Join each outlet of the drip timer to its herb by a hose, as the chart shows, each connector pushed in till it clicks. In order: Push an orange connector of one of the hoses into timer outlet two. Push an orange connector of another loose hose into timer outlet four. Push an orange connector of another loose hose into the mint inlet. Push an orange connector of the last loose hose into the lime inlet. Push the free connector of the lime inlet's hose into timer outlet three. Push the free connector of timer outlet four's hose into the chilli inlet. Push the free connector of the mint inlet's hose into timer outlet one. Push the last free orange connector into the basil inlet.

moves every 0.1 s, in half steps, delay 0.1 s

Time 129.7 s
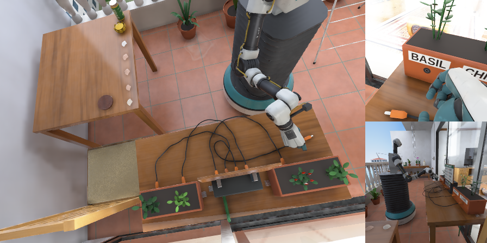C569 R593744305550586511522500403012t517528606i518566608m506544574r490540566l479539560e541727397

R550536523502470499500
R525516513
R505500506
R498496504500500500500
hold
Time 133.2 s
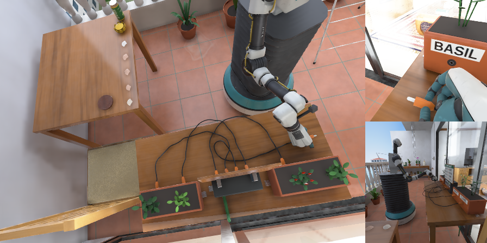C569 R604753308554583514520504402001t518536606i518559608m507544563r490541557l479541552e550730400

R499488496507538496500r500502499
R500488497507538496500
R500488497507538496500
R502490496507538496500
R502490496507538496500
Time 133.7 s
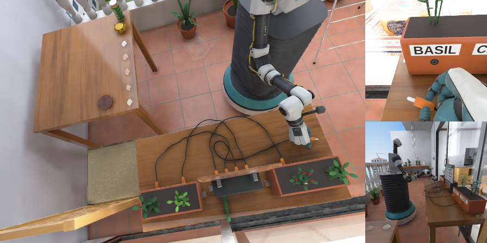C569 R604750305560580498481512402001t518536606i518559608m507545563r490543556l478541551e559733405

R499488496507538496500
R497490497507538496500
R499494498507538496500
R500496500507538496500
R498496501507538496500
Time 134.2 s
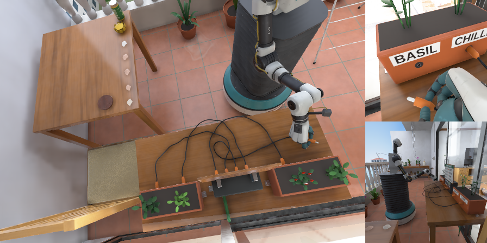C569 R603749304560578484452519414001t518536606i518559608m507545563r490543556l478541551e566733407

R497494500507538496500
R497496500507538496500
R497496500507538496500
R498496501509536495500
R497496500509538495500
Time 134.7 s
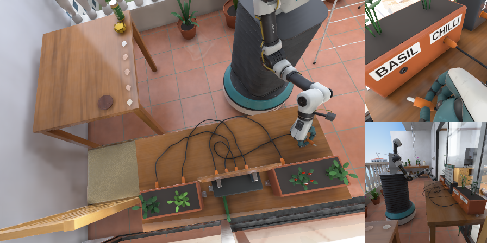C569 R602748302554577468425528440001t518536606i518559608m507545563r490543556l478541551e576731407

R497498500507538496500
R497496497507538496500
R499498493507536496500
R499496487507534496500
R500498482506530498500
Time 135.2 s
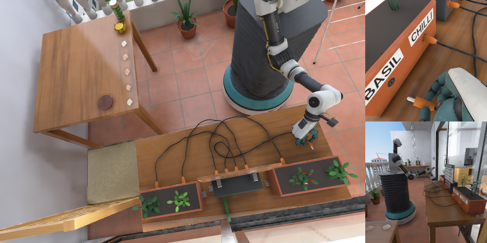C569 R601749301545578457412534468001t518536606i518559608m507545563r490543556l478541551e581728404

R500498473504524499500
R504498465504516499500
R505496461503510500500
R504496475
hold
